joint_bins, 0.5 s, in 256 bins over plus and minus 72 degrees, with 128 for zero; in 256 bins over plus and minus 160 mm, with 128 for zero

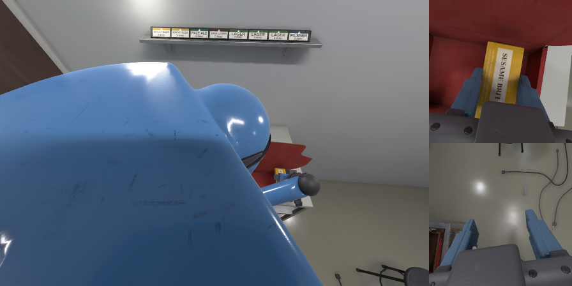R joints 1 -13 126 0 -77 -1, 470 -222 89, 59 -1 -81, -1 -100 0, 70. L joints -1 -1 122 -31 -109 61, 435 318 113, 15 48 -86, 96 -29 0, 51. Torso joints 756. Base. Head 80 52. Camera 43 74 795, 11 61 -79, 99 -17 0

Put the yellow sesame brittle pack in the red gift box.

128 128 128 128 128 128 190 127 122 112 130 147 141 111 128 128 128 128 128 128
